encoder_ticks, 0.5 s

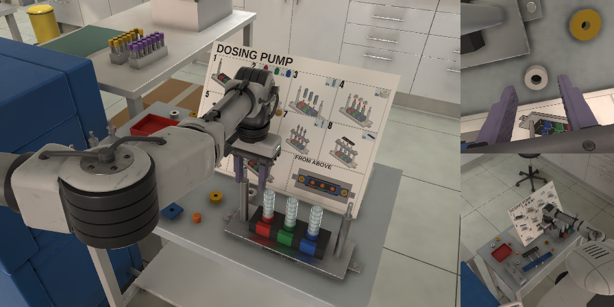R joints 78 90 -96 87 90 -85 7, 703 -329 48, -2 -1 -100, -3 100 -1, 44. Torso joints 685. Base. Camera 167 -597 579, 68 41 -61, 50 -86 -1
2938,3067,956,3034,3068,1081,2123,44,685,0,0,2048

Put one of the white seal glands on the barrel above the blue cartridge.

2935,3034,930,3020,3040,1114,2117,19,690,0,0,2048
